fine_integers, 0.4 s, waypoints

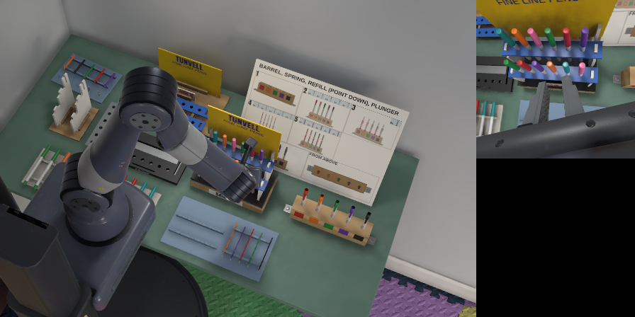R 301 -258 206, 56 20 -81, 34 -94 0, 20. Base. Camera -488 -543 1689, 48 17 -86, 41 -91 4
30068,-25814,20577,-28495,-4944,-9350,1994,0,0,0

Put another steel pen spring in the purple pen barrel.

31904,-11321,21274,-27147,-8786,-8172,1995,-5,-6,0
